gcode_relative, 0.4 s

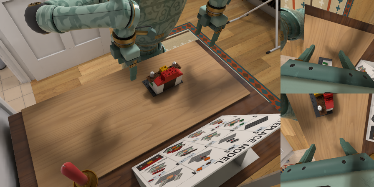R 456 -349 974, 0 0 -100, 100 2 0, 80. L 430 39 939, 0 0 -100, 100 2 0, 80. Base. Camera 872 -528 1470, -50 28 -82, 49 87 0

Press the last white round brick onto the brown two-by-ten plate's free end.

M2
